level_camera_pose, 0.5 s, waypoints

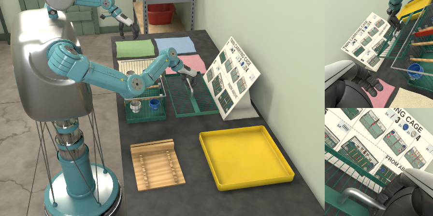R 134 929 1420, 3 100 5, 100 -3 -2, 0, tips 15 44 122, 21 50 125, 4 46 123. L -199 812 1764, 8 100 -3, -94 9 32, 56, tips 15 -12 125, 21 -82 126, 4 -82 126. Base. Camera 1855, 0 60 80, 100 1 0
R533732605503600505600497498000t500500500i500500500m500500500 L450703691508600497406509532056t500500500i500500500m500500500 B500500500

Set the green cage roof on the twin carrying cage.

R532716605502600507600498501000t505527486i497479489m501492496 L450703691508600497406509532055
